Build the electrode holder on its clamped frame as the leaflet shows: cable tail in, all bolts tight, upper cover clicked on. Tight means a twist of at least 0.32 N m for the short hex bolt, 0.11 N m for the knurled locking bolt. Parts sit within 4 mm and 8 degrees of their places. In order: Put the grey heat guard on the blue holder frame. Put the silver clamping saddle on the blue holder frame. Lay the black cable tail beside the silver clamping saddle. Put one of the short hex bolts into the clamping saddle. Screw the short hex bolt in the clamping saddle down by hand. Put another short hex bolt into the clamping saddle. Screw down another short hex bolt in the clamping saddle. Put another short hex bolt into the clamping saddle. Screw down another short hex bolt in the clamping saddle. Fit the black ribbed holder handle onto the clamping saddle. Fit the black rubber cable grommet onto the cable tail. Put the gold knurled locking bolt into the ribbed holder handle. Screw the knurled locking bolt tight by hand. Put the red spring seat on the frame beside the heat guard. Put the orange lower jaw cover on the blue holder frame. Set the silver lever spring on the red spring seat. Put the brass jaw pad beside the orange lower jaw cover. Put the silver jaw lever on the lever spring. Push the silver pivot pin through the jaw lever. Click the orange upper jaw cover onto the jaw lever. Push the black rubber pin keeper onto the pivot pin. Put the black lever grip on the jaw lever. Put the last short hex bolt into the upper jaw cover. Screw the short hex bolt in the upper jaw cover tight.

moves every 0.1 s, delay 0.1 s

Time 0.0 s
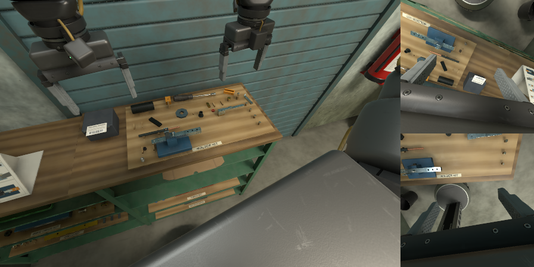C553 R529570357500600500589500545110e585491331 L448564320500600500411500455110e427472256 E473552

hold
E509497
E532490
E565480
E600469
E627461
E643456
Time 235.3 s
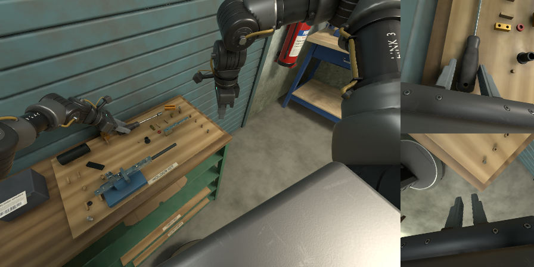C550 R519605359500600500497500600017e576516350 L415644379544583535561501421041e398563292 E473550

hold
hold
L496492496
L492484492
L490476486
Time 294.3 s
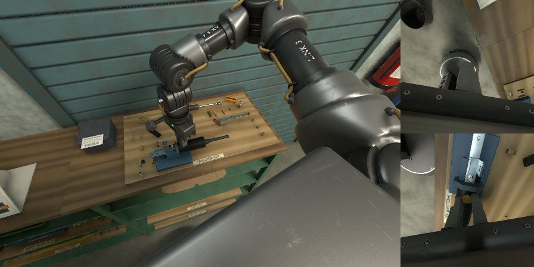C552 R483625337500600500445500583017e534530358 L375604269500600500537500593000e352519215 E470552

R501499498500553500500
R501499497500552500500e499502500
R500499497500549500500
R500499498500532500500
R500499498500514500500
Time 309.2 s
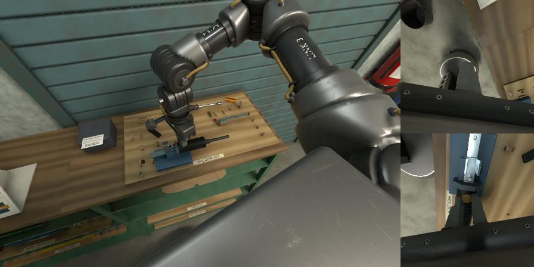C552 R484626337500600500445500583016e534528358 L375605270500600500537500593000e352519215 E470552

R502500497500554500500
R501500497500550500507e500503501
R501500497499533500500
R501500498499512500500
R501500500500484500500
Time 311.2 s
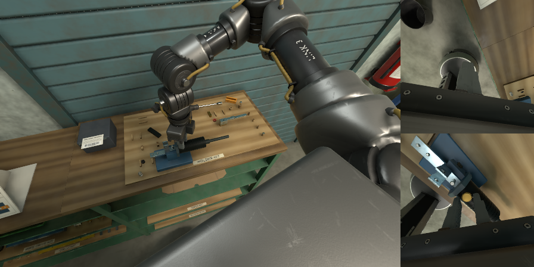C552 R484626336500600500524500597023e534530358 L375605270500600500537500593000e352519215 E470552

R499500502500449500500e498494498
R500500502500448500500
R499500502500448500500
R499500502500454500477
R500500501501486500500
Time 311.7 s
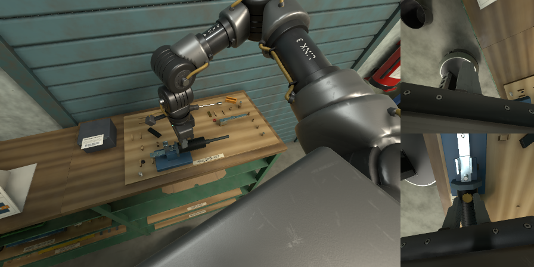C552 R484626337500600499442501581023e534529358 L375605270500600500537500593000e352519215 E470552

R501500499500524500500e501498500
R502500497500547500500
R502500497500552500500
R502499497500554500500
R501499497500550500510
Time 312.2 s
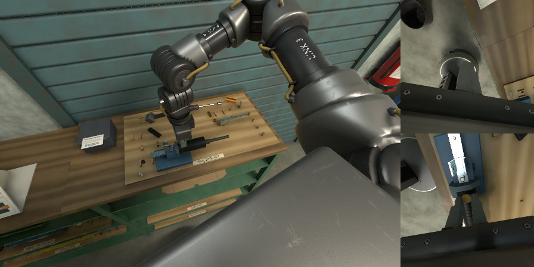C552 R484626336500600500477500597016e534529358 L375605269500600500537500593000e352519215 E470552

R501499497500533499508
R501499498500511499500
R500500500500484500500e501496500
R500500502499462500500
R500500502499450500500
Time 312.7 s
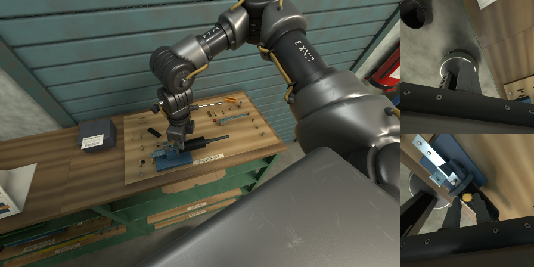C552 R484626336500600500516500599024e534530358 L375605270500600500537500593000e352519215 E470552

R500500502500447500500e500495499
R500500502500447500500
R499500501500454500476
R500500500500488500500
R501500500500525500500e501500500
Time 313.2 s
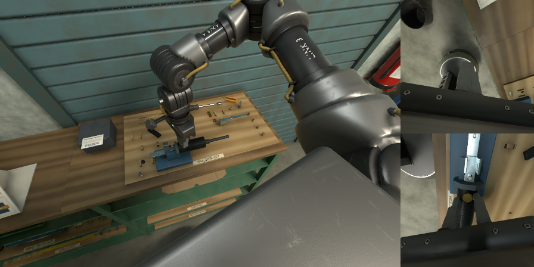C552 R484626337501600500436501577024e533528358 L375605270500600500537500593000e352519215 E470552

R501500499500547500500
R503500497500553500500
R502500497500554500500
R502500497500550500500e501501501
R502500497500533499500
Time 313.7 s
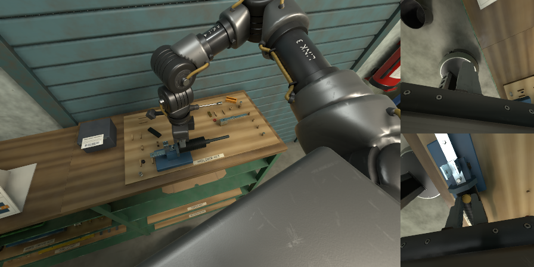C552 R484626336500600500505500600016e534530358 L375605269500600500537500593000e352519215 E470552

hold
hold
hold
R501500499500500500500
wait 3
R502500499500501500510
R502500498500498499508
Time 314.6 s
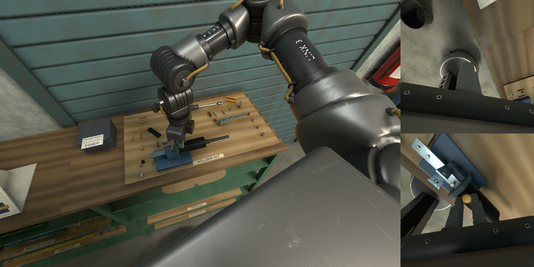C552 R484626336500600500525500597016e534530358 L375605269500600500537500593000e352519215 E470552

R502500499500481499500
R502500500500461499500
R501499502499450500500
R500500503499448500500e499495498
R499500503500447500500
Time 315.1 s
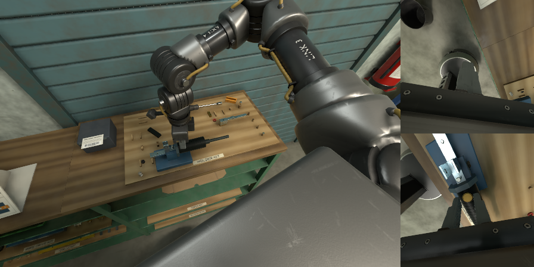C552 R484626336500600500483500598024e534530358 L375605270500600500537500593000e352519215 E470552

R498500501500454500476
R500499500500487500500
R501500499500525500500e500501500
R502500497500547500500
R502500497500552500500
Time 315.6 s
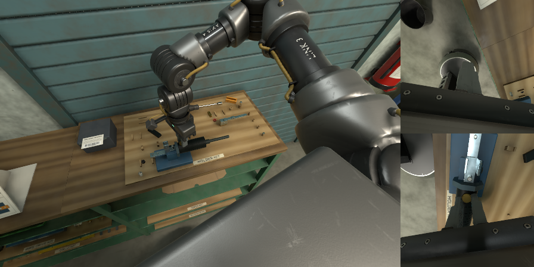C552 R484626337500600500445500584016e534528358 L375605269500600500537500593000e352519215 E470552

R502500497500553500500
R502500497500550500510e500501500
R501500497500534500508
R501500498500512500500
R500499500500483500500
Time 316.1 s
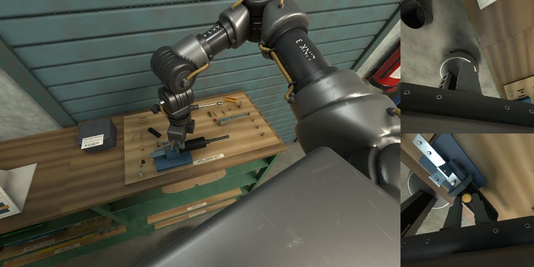C552 R484626336500600500523500597024e534529358 L375605269500600500537500593000e352519215 E470552

R500500502500461500500
R500500503499450500500
R500500502500448500500
R499499502500448500500e498494498
R499499501500454500476
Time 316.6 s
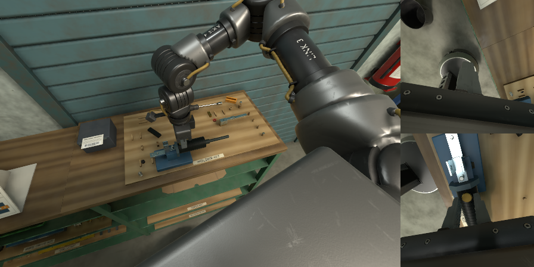C552 R484626336500600500465500594024e534529358 L375605269500600500537500593000e352519215 E470552

R500499500500487500500
R501500499500525500500
R501501498500547500500e501502501
R503501497500553500500
R502501497500553499500
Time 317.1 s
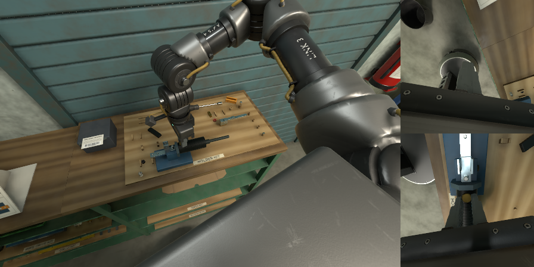C552 R484625336500600500460500592016e534528358 L375605269500600500537500593000e352519215 E470552

R502501497500550499508
R502501497500534499500
R502501498500512500500
R500500500499483500500
R500499501499462500500e501494499
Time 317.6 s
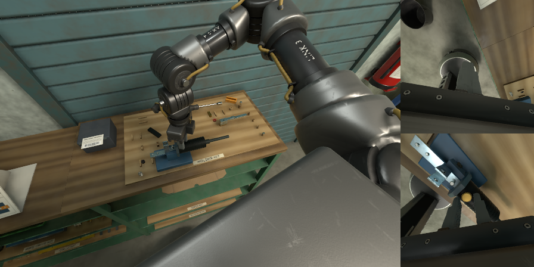C552 R484626336500600500522500598024e534530358 L375605270500600500537500593000e352519215 E470552

R500499502500450500500
R500500502500447500500
R499500502500447500500
R499500502500454500476e498494498
R500500501500487500500
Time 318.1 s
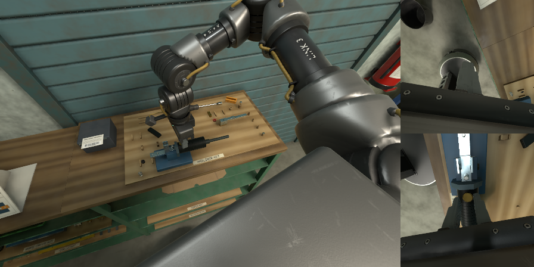C552 R484626336500600500441500581024e534528358 L375605270500600500537500593000e352519215 E470552

R501500499500525500500
R502500496500548500500
R502500496500553500500e500504501
R501500496500553500500e500502501
R501500496500549500510
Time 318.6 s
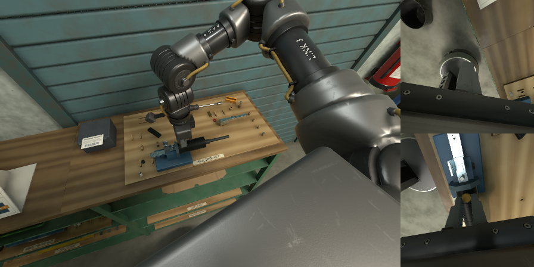C552 R484626336500600500478500598016e534529358 L375605269500600500537500593000e352519215 E470552

R501500497500533500507
R501500498500512500500
R501499500500484500500
R500500502499462500500
R500500503499450500500e499496498
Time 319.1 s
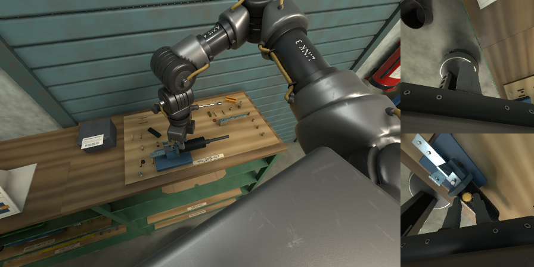C552 R484626336500600500516500599023e534530358 L375605270500600500537500593000e352519215 E470552

R500500502500448500500
R499499501500447500500
R499499501500454500477
R500500501500487500500e499497499
R501500500501525500500
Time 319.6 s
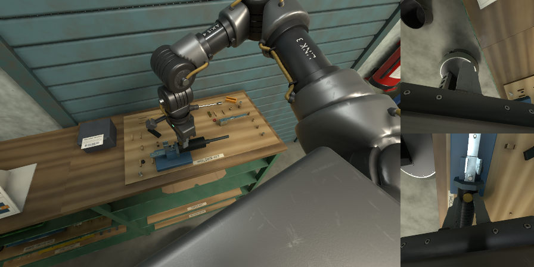C552 R484626336500600499436501577023e534528358 L375605270500600500537500593000e352519215 E470552

R503500497500548500500
R503500497500553500500
R502500496499553500500e501504501
R502500496500549499500e498501500
R502500497500533499500
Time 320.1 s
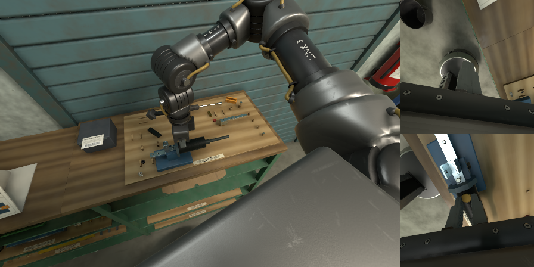C552 R484626336500600500504500600016e534529358 L375605269500600500537500593000e352519215 E470552

hold
hold
R502500499499501500500
hold
hold
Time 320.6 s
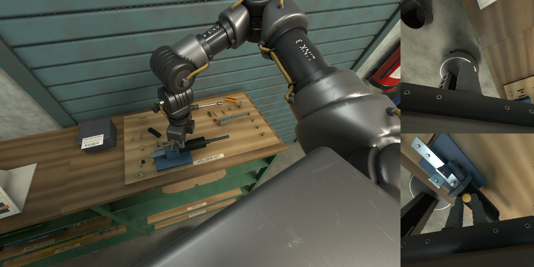C552 R484626336500600500524500597016e534530358 L375605269500600500537500593000e352519215 E470552

R501500500500500500500
hold
hold
hold
R500500500
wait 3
R501500499500501500510
R502500499500498500508
R502500499500481499500
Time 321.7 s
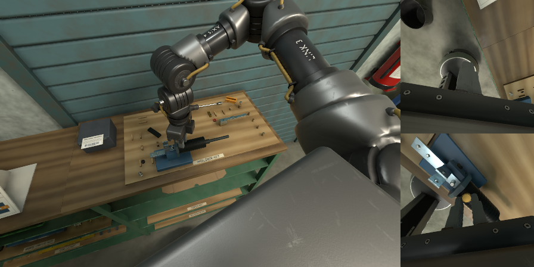C552 R484626336500600500525500597017e534530358 L375605269500600500537500593000e352519215 E470552

R501500501500461499500
R500500502500450500500e500495499
R499500502499448500500
R499500502499447500500
R499500502500454500476
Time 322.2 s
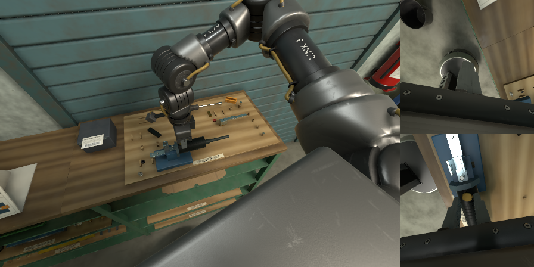C552 R484626336501600500456501590024e534529358 L375605270500600500537500593000e352519215 E470552

R500500501500488500500e499498499
R502500498500524500500
R502500497500547500500
R502500496500552500500e501503501
R502500496500554500500
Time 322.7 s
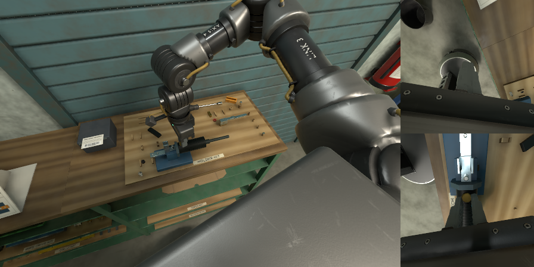C552 R484626337500600500460500592016e534529358 L375605270500600500537500593000e352519215 E470552

R501499496500550500510
R501499497500534500508
R501499498500512500500
R500500500500483500500
R500501502499461499500e499496499
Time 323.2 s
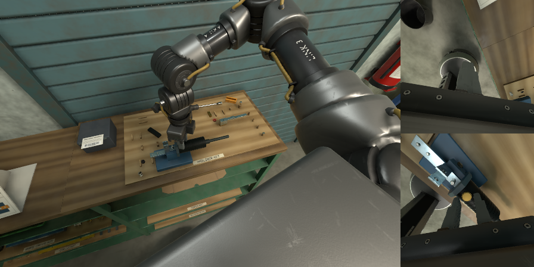C552 R484625335500600500524500597024e534530359 L375605270500600500537500593000e352519215 E470552

R500500503500450499500
R500500503500448500500
R499499501500447501500e499495498
R499500501500454500476
R500500501500488500500
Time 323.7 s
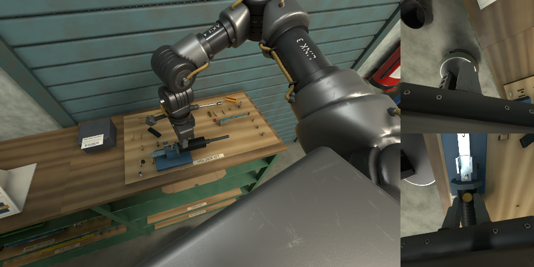C552 R484626336500600500448500586024e534528358 L375605270500600500537500593000e352519215 E470552

R501500499500525500500
R502500498500547500500
R503500496500553500500e501502501
R502500496500553500500
R502500496500549500508
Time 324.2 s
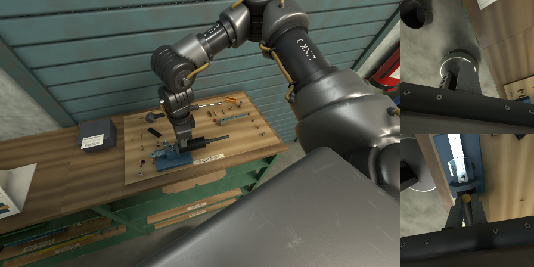C552 R484626336500600500478500598016e534529358 L375605269500600500537500593000e352519215 E470552

R501500497499534500500
hold
R500500500500497500500
R500500500500487500500
R500500501500483500500
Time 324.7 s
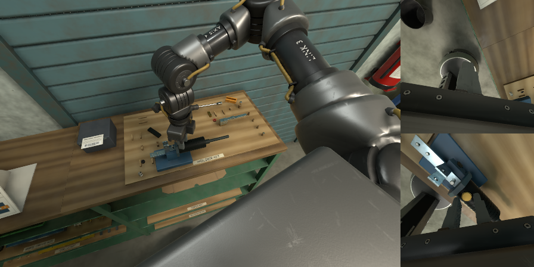C552 R484626336500600500520500598024e534530358 L375605270500600500537500593000e352519215 E470552

R500499501500482500500
R500499501500483500500
R500500500500481500500e498495498
R500500501500469500500
R500500502500456500500
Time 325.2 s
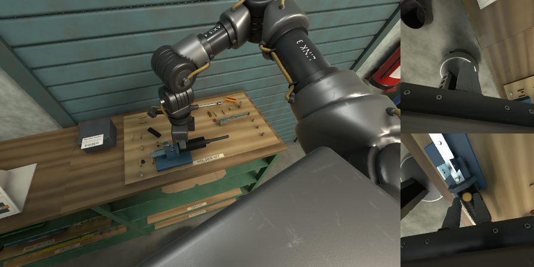C552 R484626336500600500488500599024e534529358 L375605270500600500537500593000e352519215 E470552

R499500502500449500500
R499500502500454500476e497495498
R500500500500488500500
R501499499500525500500
R502500497500547500500
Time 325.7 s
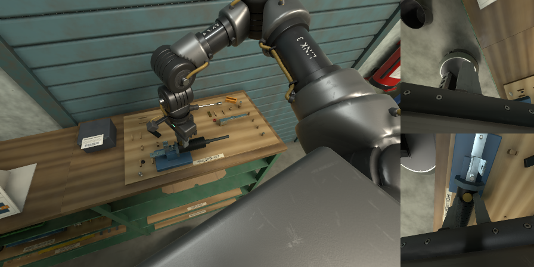C552 R484626337500600500434500575018e534528358 L375605270500600500537500593000e352519215 E470552

R503500496500551500500
R500500500500488500500e500498500
hold
hold
R500500499
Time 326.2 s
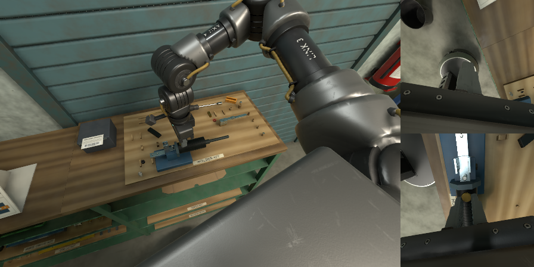C552 R484626337500600500451500587016e534528358 L375605270500600500537500593000e352519215 E470552

hold
R500500499500500500510
R500500499500500500508
hold
hold
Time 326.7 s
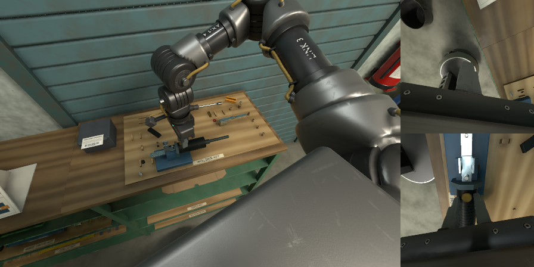C552 R484626337500600500451500587025e534528358 L375605270500600500537500593000e352519215 E470552

R500500500500497500500
R499500500500487500500
R498500500500481500476
R498500500500486500500
hold
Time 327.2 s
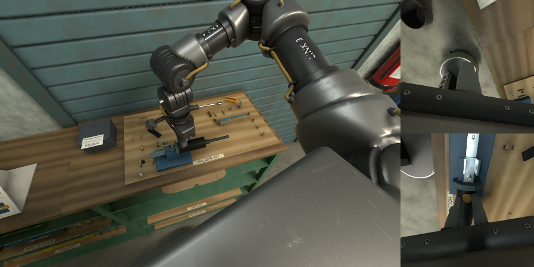C552 R483626337500600500439500579017e533528358 L375605269500600500537500593000e352519215 E470552

hold
hold
hold
R500500499499504500500
R500500499499507500500
R500500499500506500500
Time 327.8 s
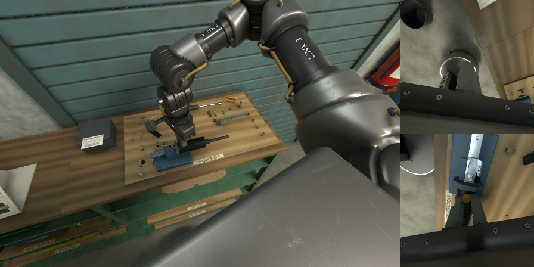C552 R483626337500600500437500578016e533528358 L375605269500600500537500593000e352519215 E470552

hold
hold
R500500500500504500500
R500500499500507500500
R500500499500507500500
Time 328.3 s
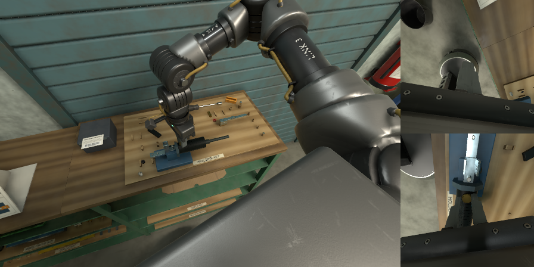C552 R483626337500600500443500582016e533529358 L375605270500600500537500593000e352519215 E470552

hold
hold
R500500500499505500500
R500500499499509500500
R500500499500507500500
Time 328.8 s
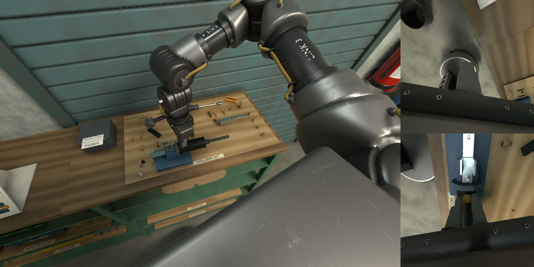C552 R483626337500600500451501587016e533529358 L375605270500600500537500593000e352519215 E470552

hold
hold
R500500499500505500500
R500500499500509500500
R500500499500508500500
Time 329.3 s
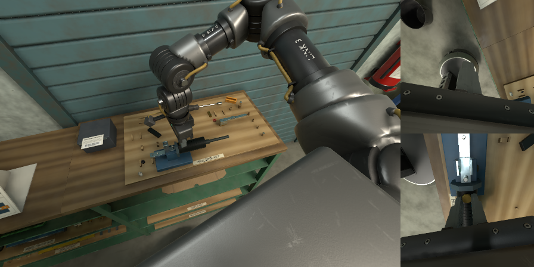C552 R483626336500600500457500590016e533529358 L375605269500600500537500593000e352519215 E470552

hold
hold
R500500499500506500500
R500500499500511500500
R500500499500510500500
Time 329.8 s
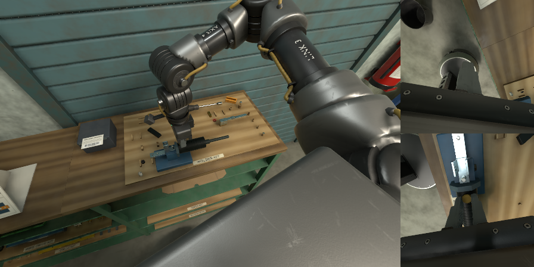C552 R483626336500600500465500594016e533530358 L375605269500600500537500593000e352519215 E470552

hold
hold
hold
R501500499499506500500e502497500
R501500499499511500500
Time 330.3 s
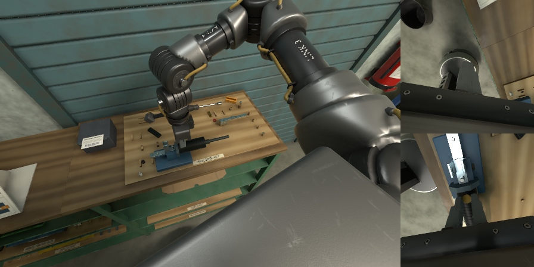C552 R483626336500600500473500596016e533530358 L375605269500600500537500593000e352519215 E470552

R501500499500509500500
hold
hold
R501500499500501500510
R501500499500501500508
hold
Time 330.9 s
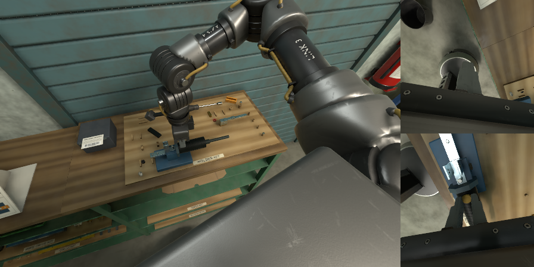C552 R483626336500600500481500598016e533529358 L375605269500600500537500593000e352519215 E470552

hold
hold
hold
R500489502500501500500
R503481506500504500500
R513486519500516500500
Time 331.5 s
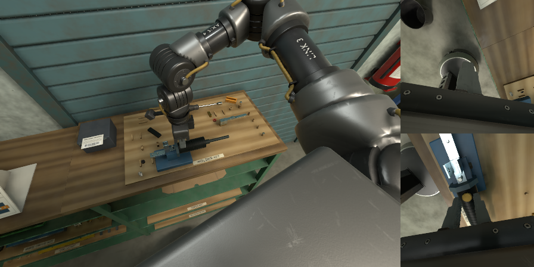C552 R484623336500600500482500598024e534529358 L375605269500600500537500593000e352519215 E470552

R524500532500529500503
R531509543500537500500
R532513546500539500500e538511506
R532514545500539500500
R531512545500539500500
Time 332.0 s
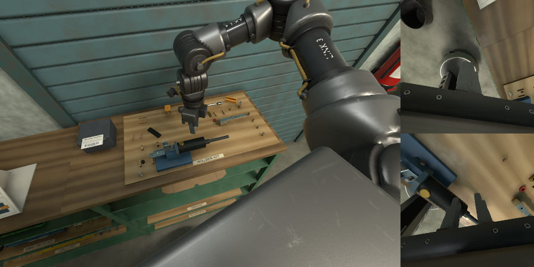C552 R496625354500600499535500594027e549530360 L375605269500600500537500593000e352519215 E470552

R530511544500538500500
R531513545501539500500
R531513544501538500500
R529512541501535500500e517511500
R523509533500529500500e511508500
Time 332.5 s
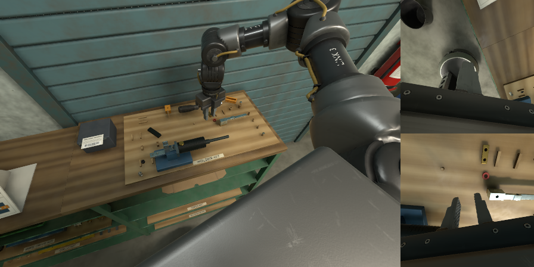C552 R513632378500600499589500547027e566538361 L375605269500600500537500593000e352519215 E470552

R516506523501520500500e506506500
R508503512501511500500e502504500
hold
hold
hold
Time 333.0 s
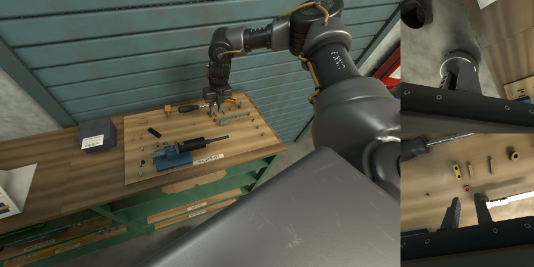C552 R517634384500600500596500528027e568540361 L375605269500600500537500593000e352519215 E470552

R500510500
R500521501
R500529501
R500529501500499500500
R500523500
R500515500
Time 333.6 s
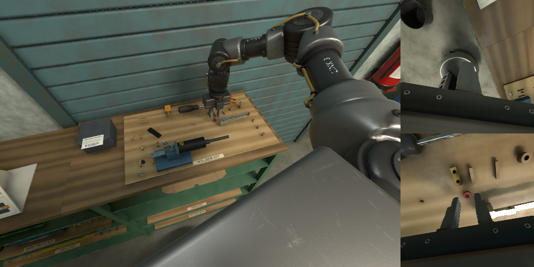C552 R517643385500600500596500529027e567546362 L375605269500600500537500593000e352519215 E470552

R500507500
hold
hold
hold
R500499500500500500473
hold
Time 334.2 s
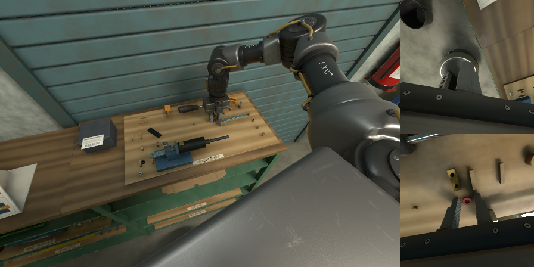C552 R517647385500600500596500529027e566549362 L375605270500600500537500593000e352519215 E470552

hold
hold
hold
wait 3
R500490500
R500481500
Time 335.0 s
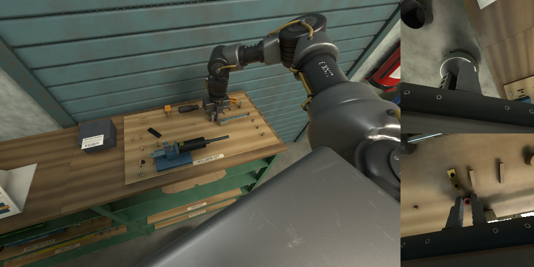C552 R517646385500600500596500529015e566548362 L375605269500600500537500593000e352519215 E470552

R500477500e503484498
R499481498500499500500e501485499
R495483494500495500500
R489484488500489500500
R481486475500479499500
